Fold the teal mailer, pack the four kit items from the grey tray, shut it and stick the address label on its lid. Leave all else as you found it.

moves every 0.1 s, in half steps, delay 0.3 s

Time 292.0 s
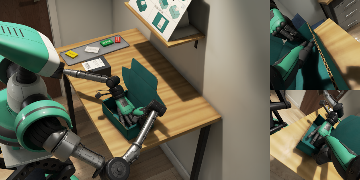C542 R511801521503600497443504582006t515537622i523557623m506557622r490543556l478542551e486766434 L492820545506600494442508581031t555396574i527356594m505345599r482355597l460378585e400776598

R501500502i499500500m501500500 Lm498503504
R503484501500498500500i500499500m500499500 Li499501502
R503464501497498499500t501504499 Li499502502
R503452501495498498500t501505499 Li500501501m498504505
R504450500494500496500t501503499i500502500m500502500 Li500502502r501502502
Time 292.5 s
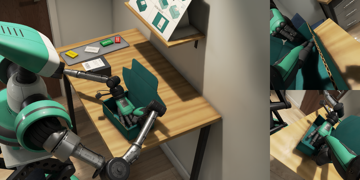C542 R511800521503600497442504581010t515534622i522558623m507558622r490543556l478542551e486766435 L492820545505600495442507581032t555396574i527355595m504343598r482355597l460378585e400776598

R514454493489500492500t501496501i500508501m500507502r500498504l500499503e517470507 Lm498505506
R523462484486500489500t500491502i501509502m500509503r500499503
R521484485487500491500t499490503i501508502m499508503r500498507l501498506 Li500502502m499506506
R512506492494500496500l500499503 Lm499506506r500501502
R503516496t499497501r500500504l500500503 Lm499507508
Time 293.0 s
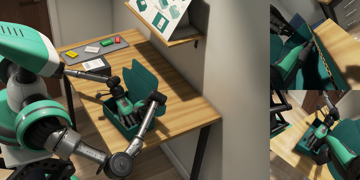C542 R514788519509599489442514580018t516531623i523564624m507564624r490542559l478541553e490759437 L492820545505600495442507581031t555396574i527356596m504344599r483355597l460378585e400776598

R502512499i500501500m500501500r500500502l500500502 Lm499507508
R502510499t500499500m500501500r500500502 Lm499508508r500501501
R504512498i500501500l501499502 Lm499509509
R503516496m500502501
R503518496i500502501r500500501 Li500501502m500508509
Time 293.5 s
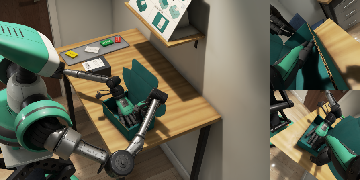C542 R515790518510599486442517580028t515525624i524568625m506568625r490541565l478540558e490759437 L492819545505600495442507581030t555396574i527357597m504345599r482355598l460378585e400776598

R504518496m500503501 Lm500507508
R504518496 Lm500509509
Ri500503501m501504502 Lm500509510r501501500
Li500503502
Ri500503501m501504502 Lm501509510r501500500
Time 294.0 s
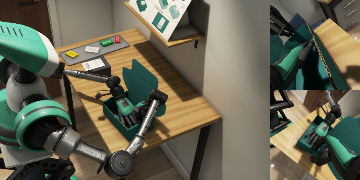C542 R515790518510599487442516580029t515524624i524568625m506568624r490541566l479539559e490759437 L492819544505600495442507581030t555396574i526356597m503345599r482355598l460378585e401776598

Ri500503501 Li501501501m501510511
Rm500505502 Li501501501
Ri500503501 Li501501501m501511512
Lr499500500
Ri500504501
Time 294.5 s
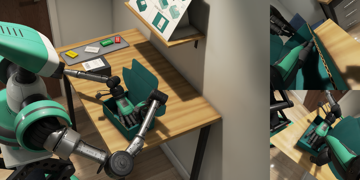C542 R515790518510599487442516580029t515524624i524569625m506568625r490541566l479539559e490759437 L492819544505600495442507581030t555396574i527357597m504345600r483355598l460378585e401776598

Rm500505502 Li500500501m501511512
hold
Lm501512512
Rm501506502 Li500500499
Li500500499
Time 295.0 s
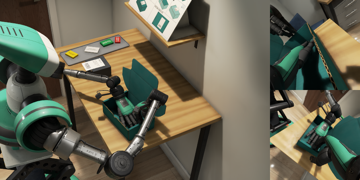C542 R515790518510599487442516580029t515524624i524569625m506569625r490541566l479539559e490759437 L492819544505600494442508581030t555396574i527357598m504345601r482355598l460378585e400776598

Lm501511511
Lm501512511
R504518498 Lm501512512
R504522498
R503528496m500506503 Lm501513512
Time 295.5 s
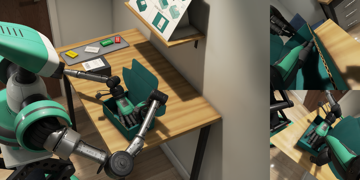C542 R515790518510599487442516580030t515524624i524569625m506569625r490541566l479539559e490759437 L492819544505600494442508581030t555396574i527357597m504346601r482355598l460378585e400776598

R504532496
R506536495 Lm502513513
R508540494 Lm502513513
R508542494
Rm501509504 Lm503514514
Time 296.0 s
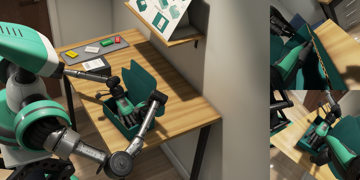C542 R515790518510599489442515580029t515524624i524568625m506568624r490541566l479539559e490759436 L492819544505600495442507581030t555396574i527357597m503346601r482355598l460378585e401776598

Ri500506502
Rm501510505
Ri500507502m500511505
Lm503515514
Ri500508502m500512505
Rm501512505 L500510504m504515514
Ri501508502m501513505 L500502504
Ri501508502 L499494507
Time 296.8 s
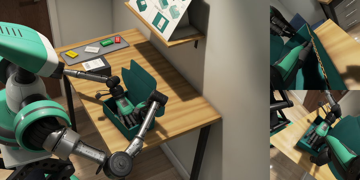C542 R515791518510599489442514580028t515524624i523568625m506567624r490541566l479539559e490760436 L492819544506600495441508581029t555396574i527357597m504346601r482355598l460378585e401776598

Ri501509502m501513505 L499488507
R507536492m500513505 L499478512
R507524492m500514506 L495460521m500508507
R505512493 L489444528
R504502496 L483434533m498493494e487466531
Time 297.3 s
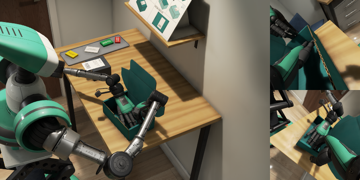C542 R515791518510599489442514580029t515524624i524569625m506568624r490541566l479539559e490760436 L491815545504600496442505581024t555396574i527357597m507358612r482355598l460378585e401775599

R507490487498502501500t500501500i499495499m500503501 L473428540m498489490
R520478463505502506500t501506499i499489498m500495498r500500499 L464424545m498490491
R532468439514500511500t501510498i499488498m500489496r500500497l500500498 L450426543m499492492
R540464419518500513500t501514497i499490498m500489496l501500497 L437426531
R540472410515502512500t499497501i500501500m500499500r500500501l500500501 L439440517
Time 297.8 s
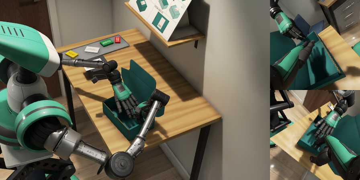C542 R518788514508599489443513581031t515526624i524571626m506573627r490541566l479539559e490758434 L485797555503600497442504581027t555396574i527357597m505351607r482355598l460378585e396767607

R533482405508506507500l500500502 L465468506
R527492403504508503500
R525496402500510500500e477476436
R522496402498510501500
R520496402498508501500
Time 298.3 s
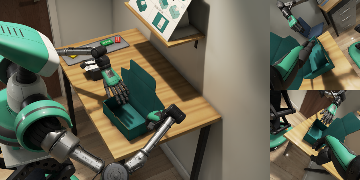C542 R527781491500600501445499584025t515528624i524567625m506567625r490541566l479539559e485755418 L474785560503600497442504581029t555396574i527357597m505347602r482355598l460378585e387761613

R520496402498508501500
R522496402498510501500
R519498417500508500500
R511500454500504500500
R503500487
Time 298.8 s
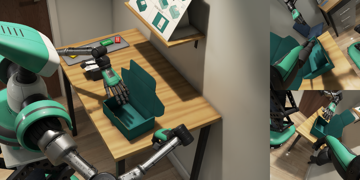C542 R533779465500600500453500588026t514527625i524567625m506567626r490541566l479539559e478748404 L474785560503600497442504581029t555396574i527357597m505347602r482355598l460378585e388761613

hold
hold
hold
hold
R497500499 L496500497
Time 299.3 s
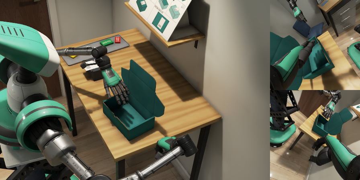C542 R534779459500600500454500589026t514527625i524567625m506567626r490541566l479539559e477747402 L474785560503600497442504581029t555396574i527357597m505347602r482355598l460378585e388761613

hold
R498498501
L500498500
hold
hold
Lt507505503i499503504m500501501
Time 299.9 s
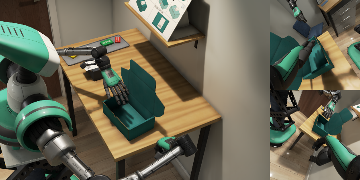C542 R533779459500600500454500589026t514527625i524567625m506567626r490541566l479539559e477747401 L474785559503600497442504581029t555396574i527357597m505347602r482355598l460378585e387761613

Lt522527517i499508510m500510509r501517514l500504505
Lt518556535i498523520m501522517r503563522l505534519
Lt488582545i498531522m502537519r507596493l514571507
Lt442590533i498524515m501536514r507581458l517575475
Lt447558516i499516508r506539451l509547459
Lt463533500r502508473l506513469
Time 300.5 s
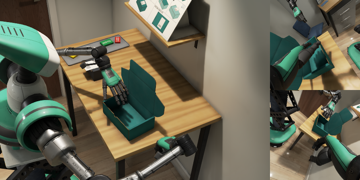C542 R534779459500600500454500589026t514527625i524567625m506567626r490541566l479539559e477747402 L474785559503600497442504581051t577434600i525372612m505363616r484399620l464399600e387761613

Lt486512497m500503500l504500487
Lr500500495
B500504497
B499512489
B498523480
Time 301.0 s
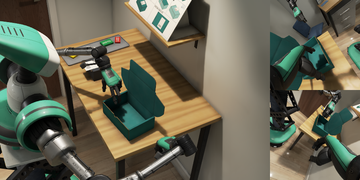C542 R534779459500600500454500589026t514527625i524567625m506567626r490541566l479539559e477747402 L474785559503600497442504581096t516511623i524394624m506394625r490460569l478461560e387761613

B497533472
B497542465
B497549458
B497554453
B497558450
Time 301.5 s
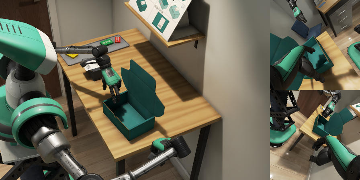C542 R525779459500600501460499592026t514527625i524567625m506567626r490541566l479539559e462747406 L473785563502600497447504585096t515512623i524394624m506394625r490460566l479461560e390761624

B497560449
B497560449
B497558450
B497553454
B498547460
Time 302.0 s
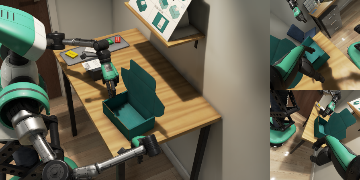C542 R503779462500600500477500597026t514527625i524567625m506567626r490541566l479539559e431747422 L470785573502600496463504593096t515512623i524394624m506394625r490460566l479461560e400761649

B498539466
B498530473
B498520483
B499510492
hold
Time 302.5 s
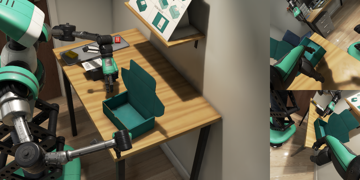C542 R485779467500600500492500600026t514527625i524567625m506567626r490541566l479539559e409747437 L469785583501600496478504597096t515512623i524394624m506394625r490460566l479461560e411761666

hold
hold
hold
hold
hold
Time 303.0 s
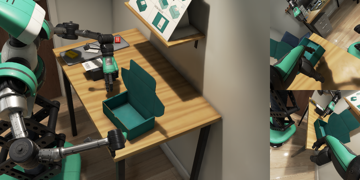C542 R483779468500600500494500600026t514527625i524567625m506567626r490541566l479539559e407747439 L469785583501600496480504598096t515512623i524394624m506394625r490460566l479461560e412761668

hold
L496498540500484500500t500499501i500502501m500501500
L490496583500470500500t500493501i500507501m500507500
L485496604501464502500t500488501i500511501m500512500
L485496604501462502500t500487501i500512500m500512500
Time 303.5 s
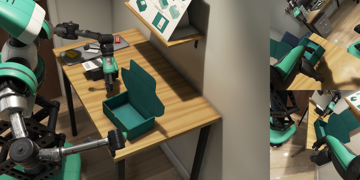C542 R483779468500600500494500600026t514527625i524567625m506567626r490541566l479539559e407747439 L469785584501600496479504598096t515512623i524394624m506394625r490460566l479461560e409760670

L488498600501462502500i500511500m500512500
L490498599501462502500i500511500m500512500
L488496600501464502500t499497498i500511500m500512500
L488496600501464502500t499492499i500504500m500505500
L488496600501462502500t500490500i500504500m500504500
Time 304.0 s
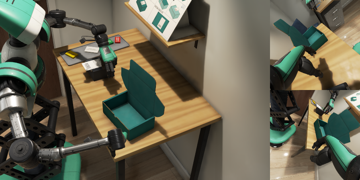C542 R483779468500600500494500600026t514527625i524567625m506567626r490541566l479539559e407747439 L466784614501600497444503583069t516496625i524413626m506413625r490460566l479461560e386743685

L488496600501462502500i500505499m500505499l500500499e439382490
L490498601501464502500t500499500i500502500m500502500e452414484
L496500603500464500500t500498500i500502500m500502500e456440484
L503504604503470501500i500499500m500499500
L510510605503474501500i500499500
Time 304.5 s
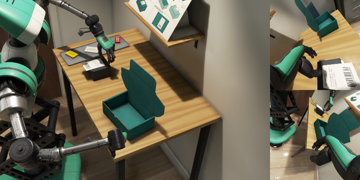C542 R483779468500600500494500600026t514527625i524567625m506567626r490541566l479539559e407747439 L463783637501600498421502562050t515487625i524422625m506422625r490460566l479461559e369712686

L517514605501478502500
L522514605500478500500
L523516603501478502500
L521516604503478501500
L521516604503478501500
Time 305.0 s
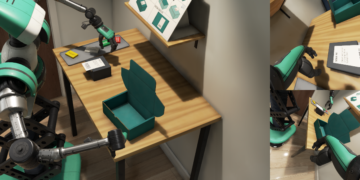C542 R483779468500600500494500600026t514527625i524567625m506567626r490541566l479539559e407747439 L465786665501600498408501540050t515486625i524421625m506421625r490460566l479461559e365710685

L521514604502478499500
L523516603502478499500
L524516605503478501500
L521516604501478502500
L522516601501478502500
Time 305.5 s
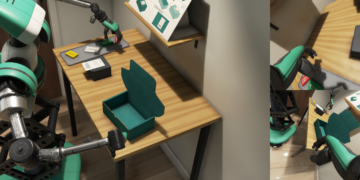C542 R483779468500600500494500600026t514527625i524567625m506567626r490541566l479539559e407747439 L471790693501600499402501520050t515486625i524421625m506421625r490460566l479461559e369718687

L521524595503480501500
L518536580502484499500
L511550548502490499500
L504556516
L501538502
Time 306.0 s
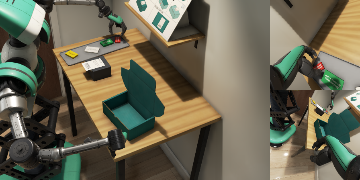C542 R483779468500600500494500600026t514527625i524567625m506567626r490541566l479539559e407747439 L476795720500600499400500501050t515486625i524421625m506421625r490460566l479461559e379733687

hold
hold
hold
Lt500501500m500499500
L500504500
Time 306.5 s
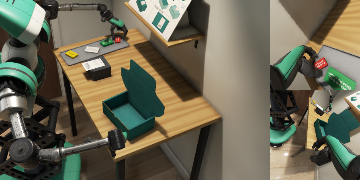C542 R483779468500600500494500600026t514527625i524567625m506567626r490541566l479539559e407747439 L477804724500600500400500498050t515486625i524421625m506421625r490460566l479461559e382738687

L500510500
L500512500
L499510503
L499510503
L500510500
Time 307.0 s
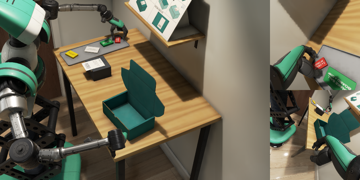C542 R483779468500600500494500600026t514527625i524567625m506567626r490541566l479539559e407747439 L477806724500600500400500498051t515486625i524421625m506420625r490460566l479461559e382738687

L500510500
L500510500
L500514500
L500500500
L498498501m501498502
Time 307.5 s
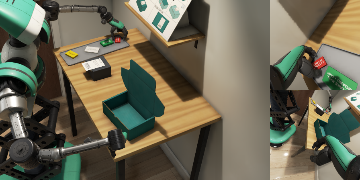C542 R483779468500600500494500600026t514527625i524567625m506567626r490541566l479539559e407747439 L477808724500600500400500498051t515486625i524421625m506421624r490460566l479461559e383740686

hold
hold
hold
hold
L500506500
L499510498t500497500i500503500m500503500
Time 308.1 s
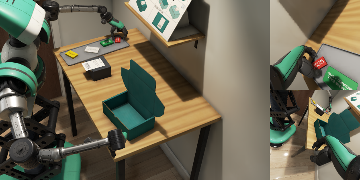C542 R483779468500600500494500600026t514527625i524567625m506567626r490541566l479539559e407747439 L477808725500600500400500498051t515486625i524421625m507420625r490460566l479461559e383740686

Lt500495500i500505500m500505500
Lt500495500i500505500
Lt500495500i500505500
Lt500496500i500505500m500504501
Lt500496500i500505500m500504501
Lt500495500i500505500m500504501
